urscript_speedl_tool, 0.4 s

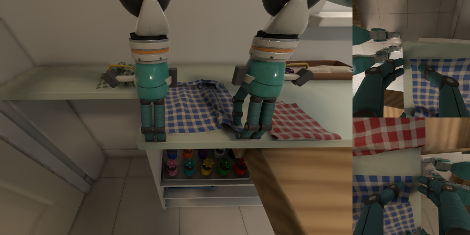R 149 225 204, 0 99 -13, 0 -13 -99, 28, tips 0 -24 146, 12 22 147, -12 22 146. L -40 225 198, 0 99 -14, 1 14 99, 28, tips 0 23 146, 12 -22 147, -12 -22 146. Base. Head 0 44. Camera 1045, 0 69 72, 100 0 0

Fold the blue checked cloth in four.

speedl(in_tool([0.014, 0.031, 0.010, 0.17, 0.01, -0.01]), a=5) # right
rq_move(194) # right
set_thumb([0.000, 0.000, 0.000]) # right
set_index([0.000, 0.000, 0.000]) # right
set_middle([0.000, 0.000, 0.000]) # right
speedl(in_tool([0.024, -0.024, 0.006, -0.15, 0.01, -0.01]), a=5) # left
rq_move(193) # left
set_thumb([0.000, 0.000, 0.000]) # left
set_index([0.000, 0.000, 0.000]) # left
set_middle([0.000, 0.000, 0.000]) # left
set_base([0.000, 0.000, 0.000])
set_head([0.00, 0.00])
